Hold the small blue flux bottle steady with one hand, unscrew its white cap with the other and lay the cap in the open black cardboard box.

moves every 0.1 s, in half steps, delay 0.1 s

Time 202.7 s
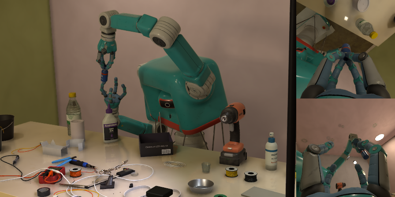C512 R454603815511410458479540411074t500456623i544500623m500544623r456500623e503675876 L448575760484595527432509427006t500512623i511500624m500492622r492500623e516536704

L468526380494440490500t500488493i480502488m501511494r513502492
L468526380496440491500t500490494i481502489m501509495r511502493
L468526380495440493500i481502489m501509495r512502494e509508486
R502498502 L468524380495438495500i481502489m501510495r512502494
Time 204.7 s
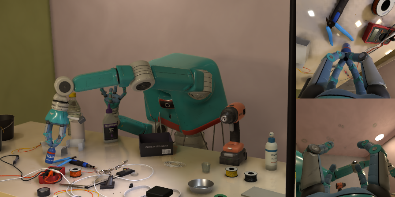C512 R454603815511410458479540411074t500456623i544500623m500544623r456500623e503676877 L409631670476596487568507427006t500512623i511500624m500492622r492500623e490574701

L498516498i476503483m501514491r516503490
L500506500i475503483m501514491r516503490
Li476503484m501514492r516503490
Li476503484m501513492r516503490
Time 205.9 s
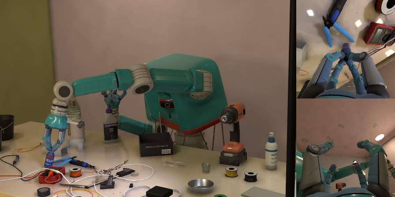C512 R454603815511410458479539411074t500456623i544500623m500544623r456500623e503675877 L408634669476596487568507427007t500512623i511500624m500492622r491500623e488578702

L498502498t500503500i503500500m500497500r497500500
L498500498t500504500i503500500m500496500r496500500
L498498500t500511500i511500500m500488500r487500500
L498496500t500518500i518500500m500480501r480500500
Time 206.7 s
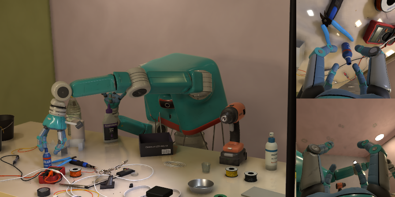C512 R454603815511410458479540411074t500456623i544500623m500544623r456500623e503676876 L407633669476596487568507427062t500538623i538500624m500463624r463500623e486580704

L511456505497500505500
L520448511496500507500
L531444517496500507500e558420470
L542436522496500509500
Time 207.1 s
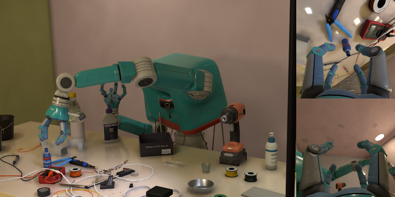C512 R454603815511410458479540411074t500456623i544500623m500544623r456500623e503676877 L409624670472595485567508426064t500539623i539500624m500461623r461500623e492571700

L547434527493500511500
L544446524496500509500
L532460520496502507500
L516478510
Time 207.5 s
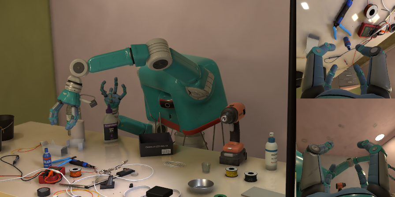C512 R454603815511410458479539411074t500456623i544500623m500544623r456500623e503676876 L418611675465592481566510426064t500539623i540500624m500461623r461500623e509552694

L507490504500500500500
hold
hold
hold
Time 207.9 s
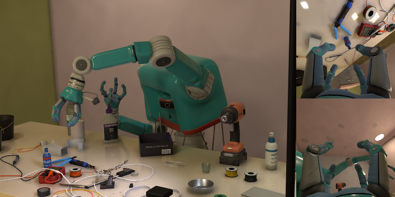C512 R454603815511410458479540411074t500456623i544500623m500544623r456500623e503676876 L419610676465592481566510426064t500539623i540500624m500461623r461500623e510551694

hold
hold
hold
hold
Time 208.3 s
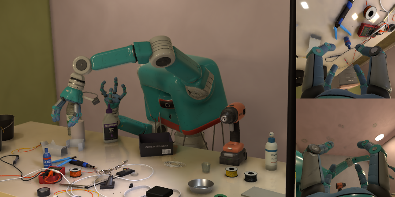C512 R454603815511410458479540411074t500456623i544500623m500544623r456500623e503676877 L419610676465592481566510426064t500539623i540500624m500461623r461500623e510552694

hold
hold
hold
hold
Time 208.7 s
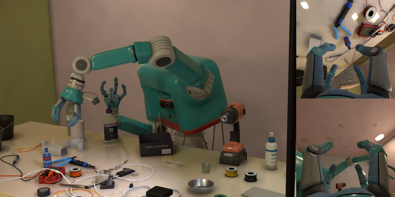C512 R454603815511410458479540411074t500456623i544500623m500544623r456500623e503676877 L419610676465592481566510426064t500539623i540500624m500461623r461500623e510552694

hold
hold
hold
hold
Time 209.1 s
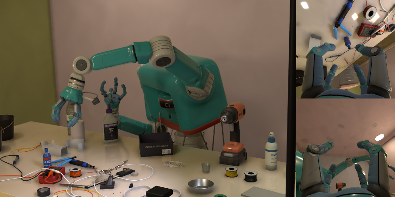C512 R454603815511410458479540411074t500456623i544500623m500544623r456500623e503676877 L419610676465592481566510426064t500539623i540500624m500461623r461500623e510552694

done
